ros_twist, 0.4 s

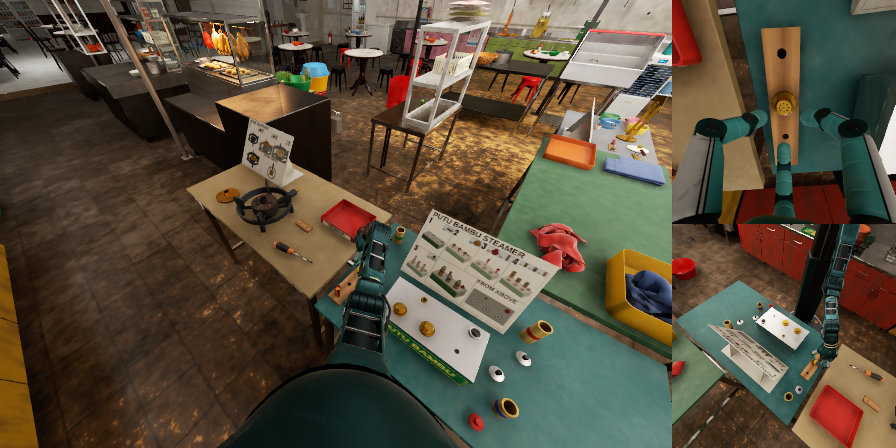R 645 -78 118, 0 0 -100, -96 -29 0, 46, tips 0 -32 153, 27 16 153, -27 15 153. Base. Camera 111 5 866, 69 4 -72, 6 -100 0

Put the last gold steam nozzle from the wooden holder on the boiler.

twist: {linear: {x: 0.000, y: 0.000, z: -0.077}, angular: {x: 0.00, y: 0.00, z: 0.00}}
gripper: {position: 0.046}
thumb: {thumb_x: 0.000, thumb_y: 0.000, thumb_z: 0.000}
index: {index_x: 0.000, index_y: 0.000, index_z: 0.000}
middle: {middle_x: 0.000, middle_y: 0.000, middle_z: 0.000}
cmd_vel: {linear: {x: 0.000, y: 0.000}, angular: {z: 0.000}}
